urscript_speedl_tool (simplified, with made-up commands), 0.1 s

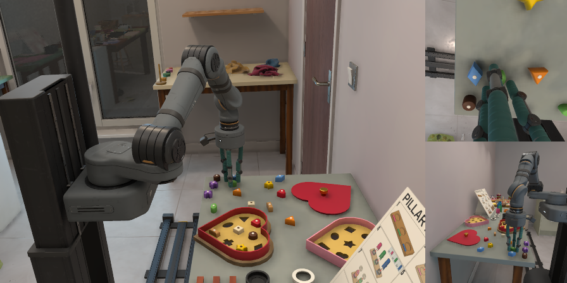R 28 673 1274, 0 100 0, 76 0 -66, 34. Base. Camera 696, -2 38 92, 100 6 0

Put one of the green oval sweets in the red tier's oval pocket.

speedl(in_tool([-0.001, -0.002, 0.005, 0.00, 0.00, 0.00]), a=5)
rq_move(213)
set_base([0.000, 0.000, 0.00])
